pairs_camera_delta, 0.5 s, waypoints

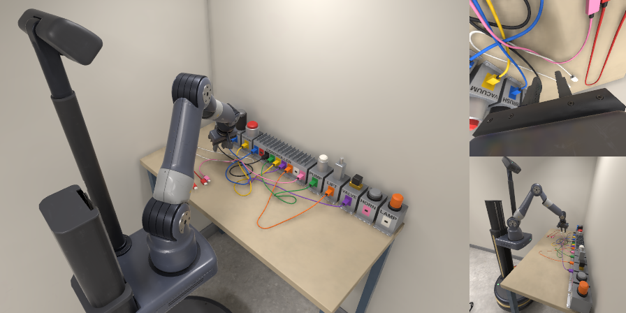R -67 -41 1473, -20 52 83, -84 34 -42, 32. Base. Camera 939, -3 -80 -60

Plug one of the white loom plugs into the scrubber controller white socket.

position x=-123 y=-17 z=+70 rotation rx=-0.9 ry=-21.8 rz=-15.5 | base forward=+0 left=+0 turn_left=+0.0
